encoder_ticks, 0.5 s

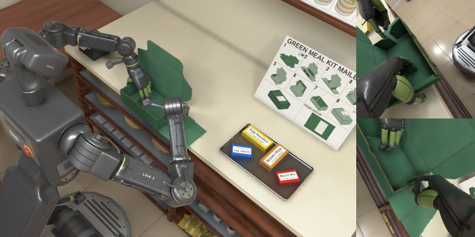R joints 42 47 -39 119 55 -83 21, 455 -181 900, -5 -2 -100, 87 49 -6, 0, tips 33 78 94, 29 110 121, 5 40 64, -10 37 59, -22 38 55. L joints 82 31 -89 89 98 -67 -36, 474 66 876, 0 22 -98, 3 97 22, 66, tips 15 -6 125, 21 -87 125, 4 -87 125, -12 -88 122, -27 -88 109. Torso joints 387. Base. Camera -288 -831 2084, 50 42 -76, 68 -73 5
2527,2585,1610,3402,2672,1109,2290,0,33,78,94,29,110,121,5,40,64,-10,37,59,-22,38,55,2984,2398,1034,3060,3160,1288,1633,66,15,-6,125,21,-87,125,4,-87,125,-12,-88,122,-27,-88,109,387,0,0,2048

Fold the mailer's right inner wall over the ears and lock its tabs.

2379,2767,1719,3381,2899,1343,1929,0,33,78,94,29,110,121,5,40,64,-10,37,59,-22,38,54,2982,2393,1020,3056,3145,1283,1639,66,14,-7,124,22,-87,125,4,-87,126,-12,-88,122,-28,-90,109,387,0,0,2048
